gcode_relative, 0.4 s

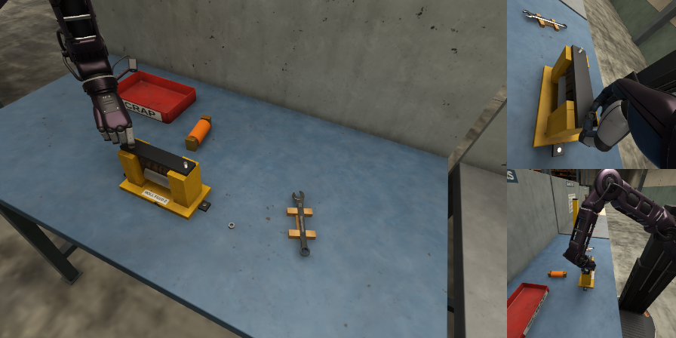R 155 -485 123, 0 -1 -100, -89 46 -1, 8, tips 14 24 90, 15 52 92, 6 37 54, -8 35 48, -18 35 43. Base. Camera -326 -208 573, 34 -60 -72, -84 -54 5

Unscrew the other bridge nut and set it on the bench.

G91 G1 X1.8 Y-0.9 Z-0.4 A0.4 B0.0 C-46.8 S7.3
M100 (middle) 0.0 0.2 4.1
M100 (ring) 0.0 -1.1 3.5
M100 (little) -0.4 -1.8 4.6
